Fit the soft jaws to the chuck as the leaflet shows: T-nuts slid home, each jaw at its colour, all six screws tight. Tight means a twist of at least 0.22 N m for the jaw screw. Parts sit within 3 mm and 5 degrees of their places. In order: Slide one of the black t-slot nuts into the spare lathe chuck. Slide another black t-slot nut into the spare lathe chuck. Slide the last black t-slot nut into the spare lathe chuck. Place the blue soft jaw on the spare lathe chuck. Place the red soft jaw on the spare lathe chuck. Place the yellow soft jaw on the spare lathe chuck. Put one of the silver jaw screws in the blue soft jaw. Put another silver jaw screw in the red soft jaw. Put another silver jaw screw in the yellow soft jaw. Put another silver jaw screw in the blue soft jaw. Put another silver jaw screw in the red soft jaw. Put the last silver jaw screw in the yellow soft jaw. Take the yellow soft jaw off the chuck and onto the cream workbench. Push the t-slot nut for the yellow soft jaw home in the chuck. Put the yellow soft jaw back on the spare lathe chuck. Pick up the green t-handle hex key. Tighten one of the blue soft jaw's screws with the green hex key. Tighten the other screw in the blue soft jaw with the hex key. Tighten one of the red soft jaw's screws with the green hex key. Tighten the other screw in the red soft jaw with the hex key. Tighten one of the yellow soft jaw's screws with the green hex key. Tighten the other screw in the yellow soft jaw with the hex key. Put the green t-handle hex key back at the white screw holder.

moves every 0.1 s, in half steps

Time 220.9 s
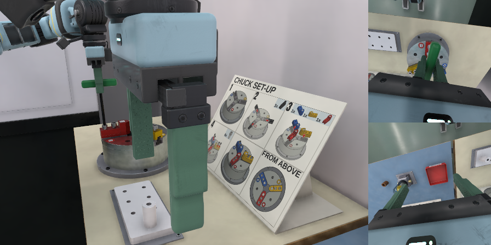C518 R498532306500600500463500593110e453473243 L439546463500600500486500599017e379501511

L500498502502608500500
L500490500502566500500
L500482500502514500500
L500484500500454500500
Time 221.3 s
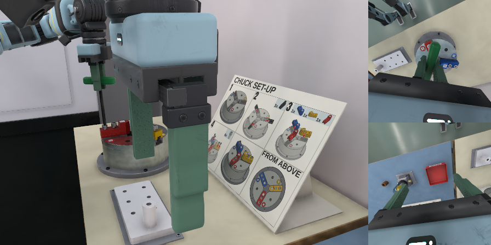C518 R498532306500600500463500593110e453473244 L439543463500600501519499598017e380500511

L500494498498408500500
L502500498498390500500e498492500
L502500500498386500500
L500498500500384500500
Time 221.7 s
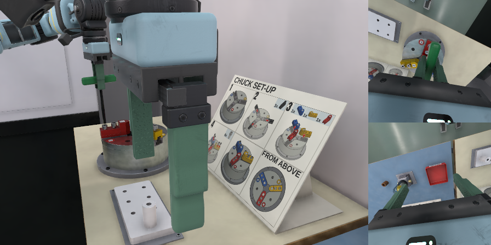C518 R498532306500600500463500593110e453473244 L439543463500600500439500579017e379499511

L500500500500384500500
L500500500498386500500e500494498
L500500500498386500500
L500498500498384500500
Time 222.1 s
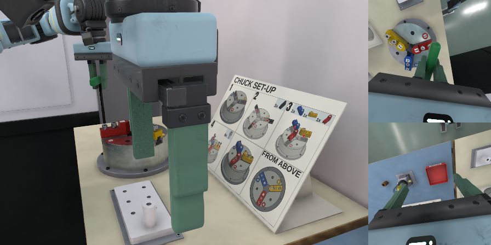C518 R498532306500600500463500593110e453473244 L439543463500600500400500503017e379498510

L500500500500384500500e498494500
L500500500500384500500
L502498500500386500500
L500498500498386500500
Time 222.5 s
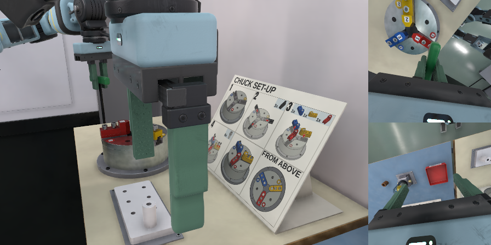C518 R498532306500600500463500593110e453473244 L440543463500600500434500425017e379497510

L500500500498384500500e498492498
L500500500500384500500
L500498500500384500500
L500500500498384500500
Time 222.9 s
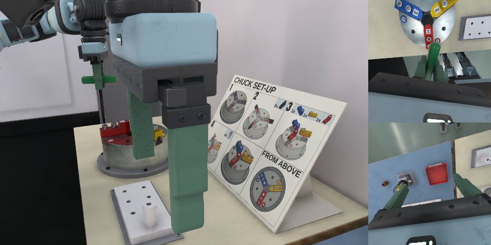C518 R498532306500600500463500593110e453473244 L440543463500600500517500401017e379496510

L500500502498384500500e498490498
L498500502500386502500
L498498500500386500500
L500500498498384500500
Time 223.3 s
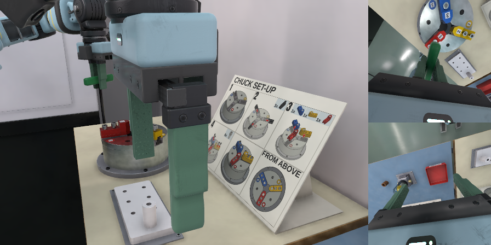C518 R498532306500600500463500593110e453473244 L439543463500600500587500451017e378495510

L500502500498384500500
L500502500498384500500e500492498
L500504500500392500500
L500504500500434502500
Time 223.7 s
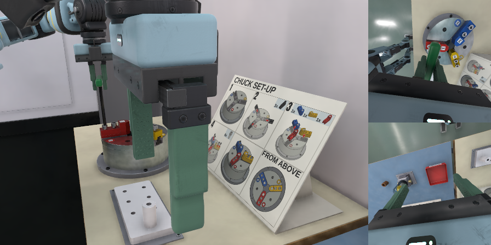C518 R498532306500600500463500593110e453474244 L439544463500600500596500529017e378495510

L500504500500478500500
L500508500500496500500
L500508500
L500506500
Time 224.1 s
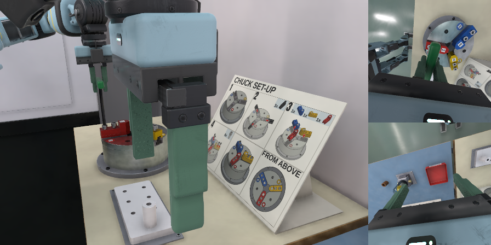C518 R498532306500600500463500593110e453473243 L439545463500600500594500533017e378495510

L500502500
hold
hold
L500498500500548500500
L500500500500598500500
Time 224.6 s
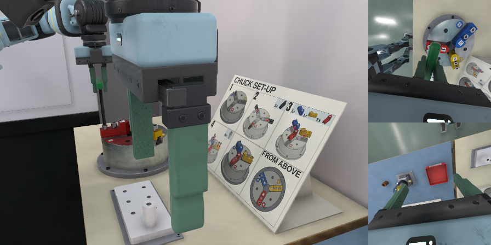C518 R498532306500600500463500593110e453473243 L439545463500600500598500519017e378496510

L500500500500614500500e500500500
L500500500502616500500
L500500500502616500500
L502500500500616500500
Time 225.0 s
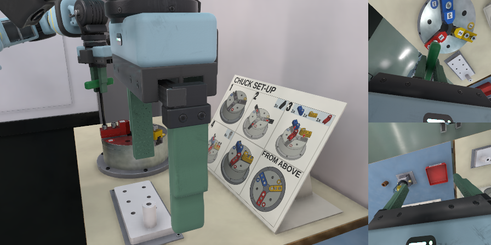C518 R498532306500600500463500593110e453473244 L439546463500600500577500436017e379496510

L502500500500614500500e500500500
L500500500502614498500
L500500500502616498500
L500500500500616500500
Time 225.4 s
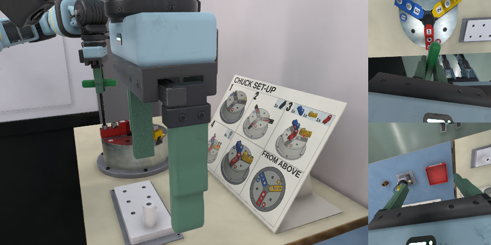C518 R498532306500600500463500593110e453473244 L440546463500600500499500400017e379497510

L500500500502616500500e500500500
L500500500502616500500
L500500500502616500500
L500500500502616500500e500504502
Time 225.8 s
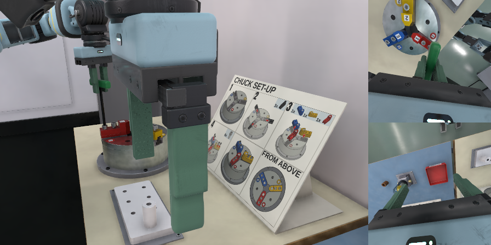C518 R498532306500600500463500593110e453473244 L440546463500600500422500438017e379498510

L500500500502616500500
L500500500500614500500
L498500500500614500500e498500500
L498500500502616500500
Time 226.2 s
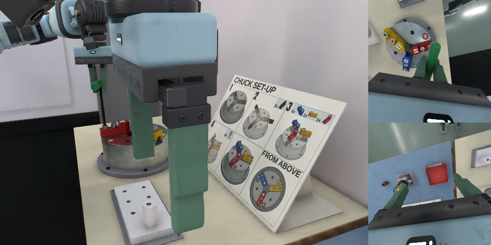C518 R498532306500600500463500593110e453473244 L439546463500600500402500521017e379499511

L498500500502616500500
L500500502502616500500e500502500
L500500502500616500500
L500500502502616500500
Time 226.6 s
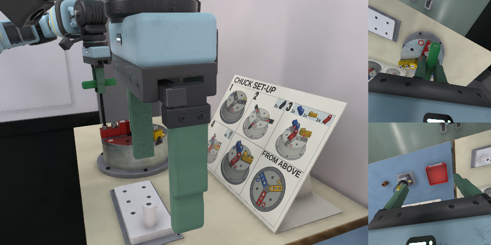C518 R498532306500600500463500593110e453473244 L439546463500600500455500589017e379500511

L500500502502616500500e500502500
L500498502502608500500
L500490500502566500500
L500482500502514500500
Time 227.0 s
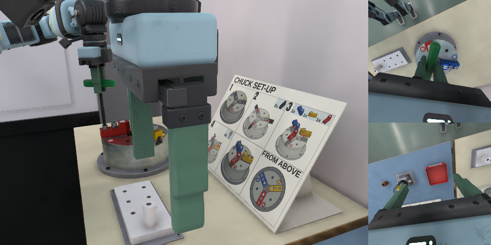C518 R498532306500600500463500593110e453473244 L439545463500600500525500597017e379500511

L500484500500454500500
L500494498498408500500e500492500
L500500498498388500500
L500500500498386500500
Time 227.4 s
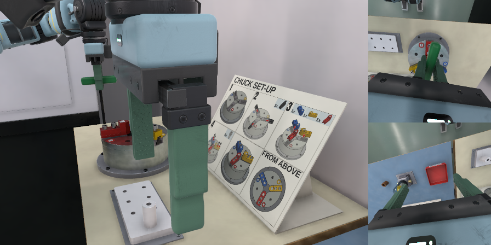C518 R498532306500600500463500593110e453473244 L439543463500600500468500595017e379499511

L502498500498386500500e500492498
L502500500498384500500
L500500500500384500500
L500500500500386500500
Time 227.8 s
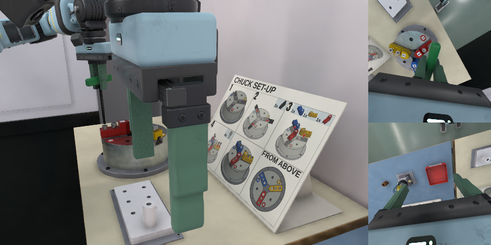C518 R498532306500600500463500593110e453473244 L439543463500600500407500536017e379498510

L500498500498386500500e500492498
L500500500498384500500
L500500500500384500500
L500500500500384500500
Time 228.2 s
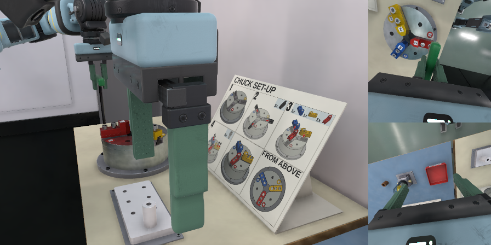C518 R498532306500600500463500593110e453473244 L440543463500600500413500450017e379497510

L500500500498384500500e498492498
L500500502498386500500
L500498502500386500500
L500500500500384500500
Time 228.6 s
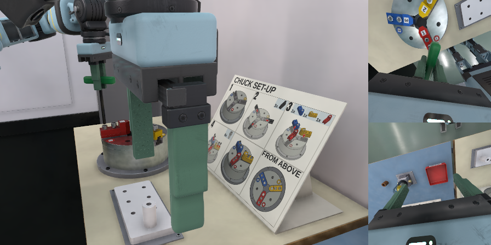C518 R498532306500600500463500593110e453473244 L440543463500600500483500401017e379496510

L500498500498384500500e500492498
L500498500498384500500
L500500500498384500500
L498500500498386502500e500490498
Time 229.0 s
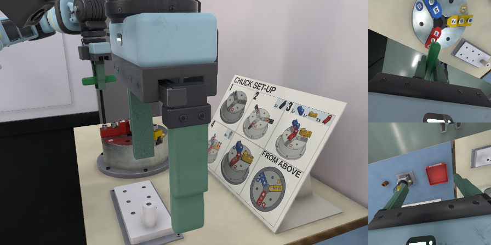C518 R498532306500600500463500593110e453473244 L440543463501600500566500425017e378495510

L498500500500386502500
L500500498500384500500
L500504498498384500500
L500504500498392500500
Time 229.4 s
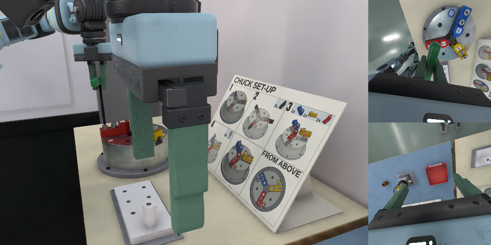C518 R498532306500600500463500593110e453473244 L439544463500600500600500504017e378494510

L500504500500434500500
L500504500500478500500
L500506500
L500508500
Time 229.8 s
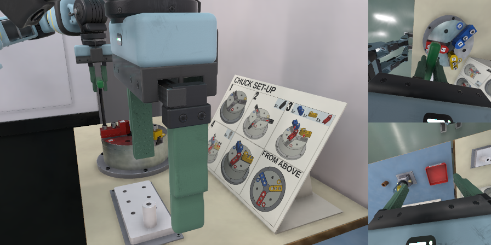C518 R498532306500600500463500593110e453473244 L439545463500600500594500533017e378495510

L500506500500500500500
hold
hold
L502500500500548500500e500494500
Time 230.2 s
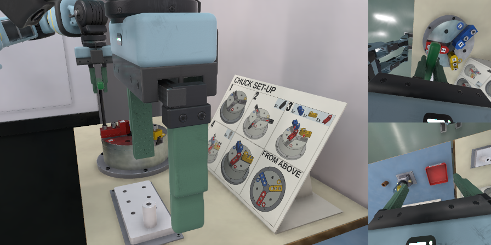C518 R498532306500600500463500593110e453473244 L439546463500600500594500533017e378495510

L502500500502596500500
L502500500502610498500
L502500502500612498500
L502500502500612500500e500500500
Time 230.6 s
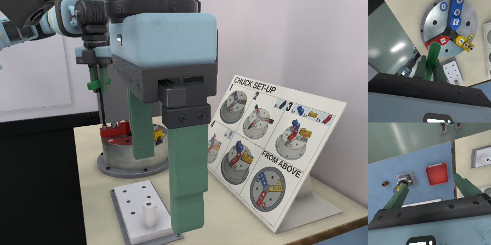C518 R498532306500600500463500593110e453473243 L440546463500600500590500456017e379496510

L502500500502612498500
L500500500502612498500
L500500500502612498500
L502500500502612498500e500500500
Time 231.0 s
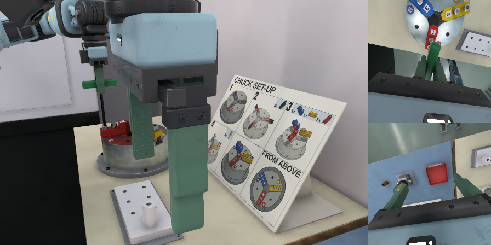C518 R498532306500600500463500593110e453473244 L440546463500600500525500403017e379497510

L502500500502612500500
L500500500502612500500
L500500500502612498500
L500500500500612498500e500500498
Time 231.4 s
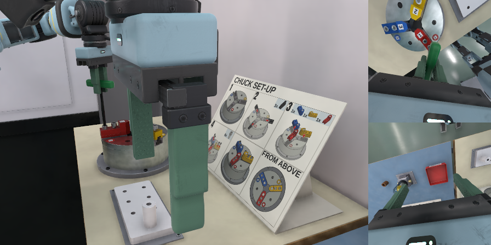C518 R498532306500600500463500593110e453473244 L440546463500600500443500418017e379497510

L500500500500612500500
L500500500502614500500
L500500500502614500500
L500500500502612500500e496500503
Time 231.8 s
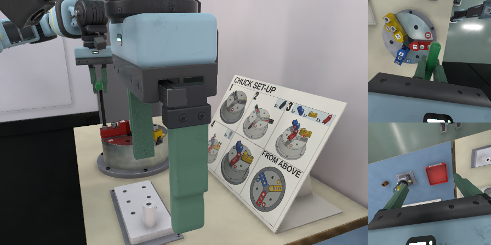C518 R498532306500600500463500593110e453473244 L440546463500600500400500490017e379498510

L498500500500612498500
L498500502500612498500
L500500502502612500500
L500500500502612500500e502498500
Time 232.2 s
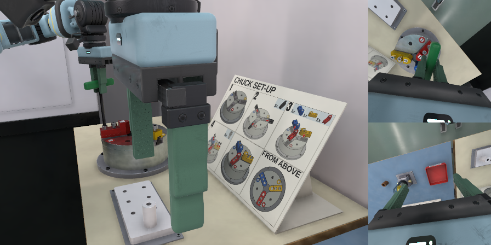C518 R498532306500600500463500593110e453473244 L439546463500600500428500569017e379499511

L500500500502610500500
L500500502502592500500
L500500502502570500500
L500500502502540498500
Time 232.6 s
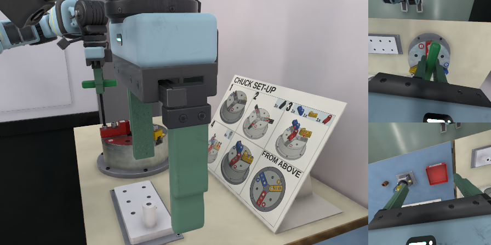C518 R498532306500600500463500593110e453473244 L439546463500600500487500599017e379499511

hold
hold
L500500500500490500500
L500498500500476500500
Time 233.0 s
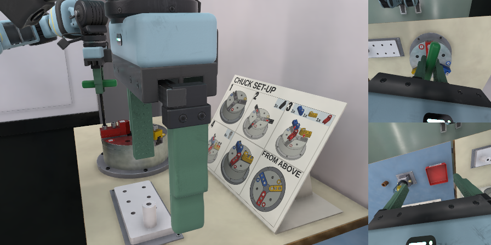C518 R498532306500600500463500593110e453473244 L439546463500600500489500599017e379500511

L500490500500478500500
L500482500500482500500
L502478500500462500500e502484498
L502476500500436500500e502482498
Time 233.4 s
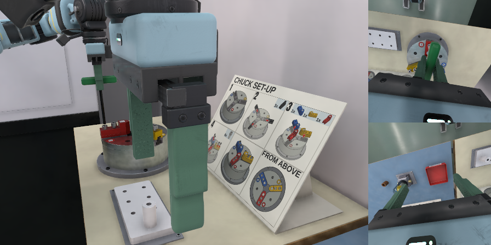C518 R498532306500600500463500593110e453473244 L439543463500600500467500594017e379498510

L504480501500416500500e500488500
L504490501498404500500e504490497
L504494501498400500500
L506496501500398500500
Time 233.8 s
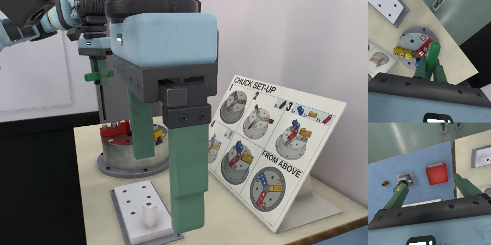C518 R498532306500600500463500593110e453473244 L440540464500600500414500551017e379496510

L508498501500398500500
L511498502498400500500
L511498502498400500500e506490497
L511498502500398500500e508488497
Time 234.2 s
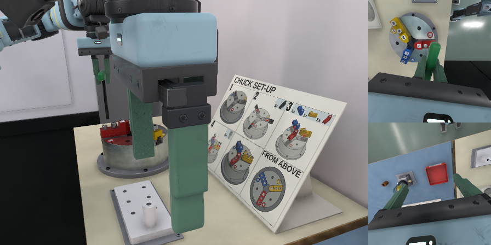C518 R498532306500600500463500593110e453473244 L442540464500600500403500476017e381495510

L513500502500398500500e508492499
L513500502498398500500e506494499
L513498502498398500500e508494497
L513498504500400500500e508492497
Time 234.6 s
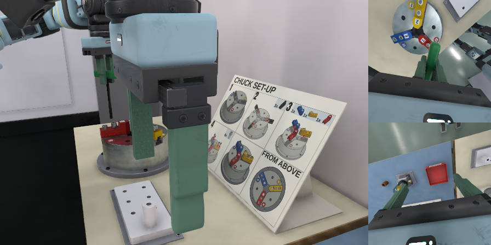C518 R498532306500600500463500593110e453473244 L445539464500600500449500414017e383493509

L513502504500400500500e508496499
L511502502500398500500e508494499
L510498500500398500500e506494499
L508496501498398500500e506492497
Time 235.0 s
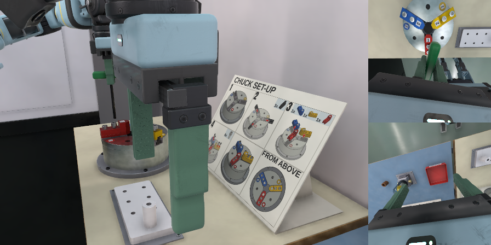C518 R498532306500600500463500593110e453473244 L448540465500600500524500403017e384492509

L506498501498400500500e504492497
L504500501500400500500
L504500501500400500500
L504500501498406500500
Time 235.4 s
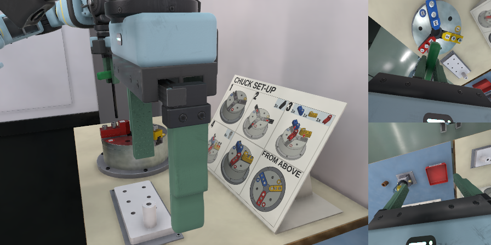C518 R498532306500600500463500593110e453473244 L449540465501600500585500447017e385491508

L502500500498426502500e502490498
L502500500500452502500
L502498500500476500500
hold
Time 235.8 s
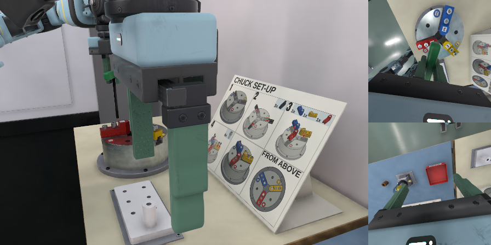C518 R498532306500600500463500593110e453473244 L449540465500600500599500484017e386489508

hold
L486508502500500500500
L474516504
L480516503
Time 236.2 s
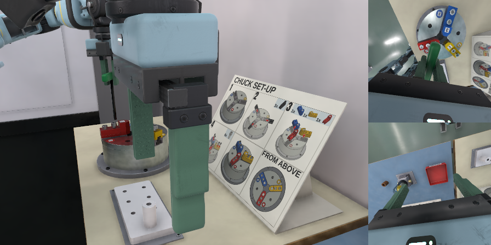C518 R498532306500600500463500593110e453473244 L447541466500600500599500485017e383491509

L494510501
L500508500
L502508500
L500508500
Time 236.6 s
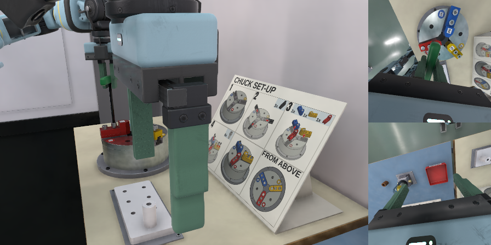C518 R498532306500600500463500593110e453473244 L446544466500600500599500485017e382492509

L500506500
L500504500
hold
hold
hold
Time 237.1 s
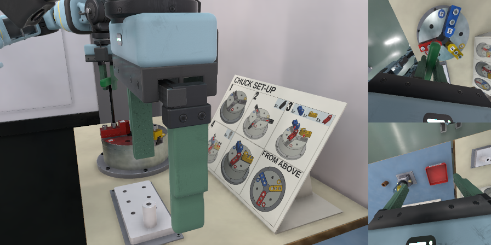C518 R498532306500600500463500593110e453473244 L446545466500600500599500485017e382492509

L500500500500548500500
L500500500502596500500
L500500500502610500500e502500500
L500500500500612500500
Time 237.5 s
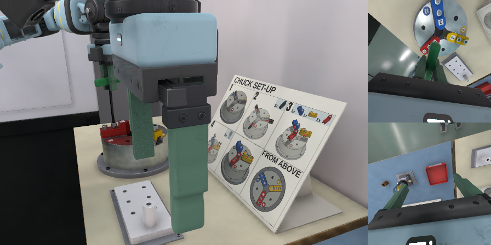C518 R498532306500600500463500593110e453473244 L446545466500600500575500433017e382493509

L500500500500612500500
L500500500502612498500
L500500500502614498500e500502500
L500500500502614500500
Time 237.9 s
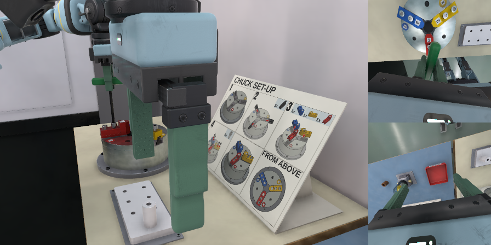C518 R498532306500600500463500593110e453473244 L446545466500600500497500400017e382494510

L500500500502612500500
L500500500500612500500e500502500
L500500500500614500500
L500500500502614500500
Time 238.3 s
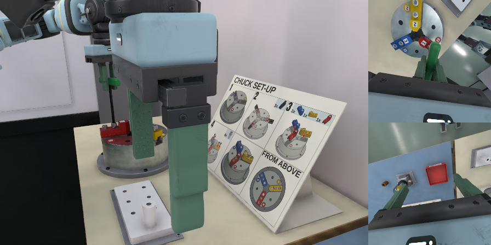C518 R498532306500600500463500593110e453473243 L446545466500600500422500437017e383495510

L500500500502612500500e500502500
L500500500500612500500
L500500500500612500500
L498500500502612500500
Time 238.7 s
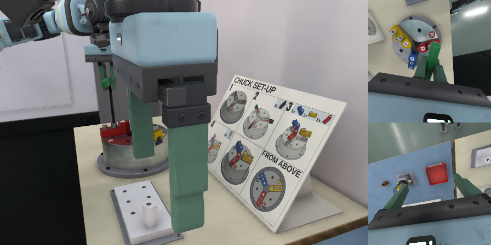C518 R498532306500600500463500593110e453473244 L446545466500600500402500518017e383496510

L498500500502614498500e498500500
L498500500500614500500
L500500500500612500500
L500500500500612500500
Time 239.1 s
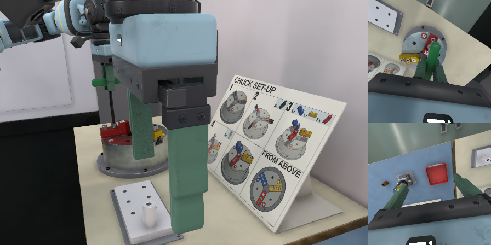C518 R498532306500600500463500593110e453473243 L446545466500600500450500587017e383497510

L500500500502614500500e500500500
L500498500502606500500
L500490500500564500500
L500482500500514500500
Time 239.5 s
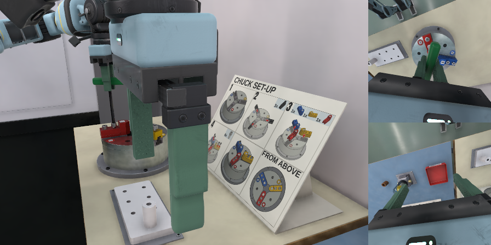C518 R498532306500600500463500593110e453473244 L446544466500600500519500598017e383498510

L500484500500454500500
L500494500498408500500e500490498
L500500500498388500500
L500500500498386500500
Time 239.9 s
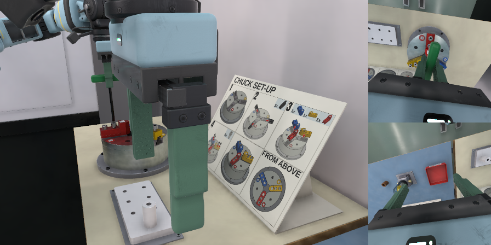C518 R498532306500600500463500593110e453473244 L446542466500600500463500593017e383496510

L500500498498386500500
L500500498500384502500e500494500
L500500500500384502500
L502498500498386500500e498490498
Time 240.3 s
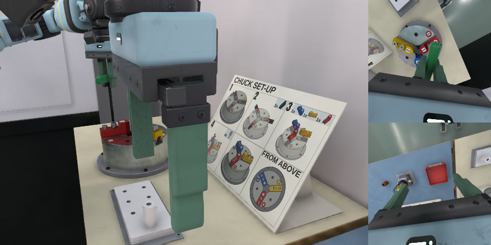C518 R498532306501600500463500593110e453473244 L446542466500600500405500530017e383495510

L502500500498386500500
L500498500500384500500
L500500500500384500500
L500500500500384500500e500490498
